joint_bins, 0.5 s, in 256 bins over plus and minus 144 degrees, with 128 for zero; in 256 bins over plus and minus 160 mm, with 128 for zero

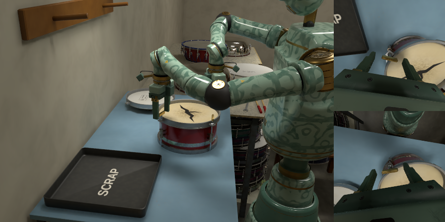R joints 108 30 -109 122 121 -89 95, 356 -99 159, -1 -2 -100, -36 93 -1, 75. L joints 78 15 -65 70 114 -129 -106, 556 100 160, 0 -1 -100, -35 -94 1, 75. Torso joints 390. Base. Camera 388 1234 649, 12 -91 -39, -99 -14 2

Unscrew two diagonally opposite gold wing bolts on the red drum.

135 126 121 128 129 136 170 80 125 126 135 128 127 122 85 82 125 128 128 128
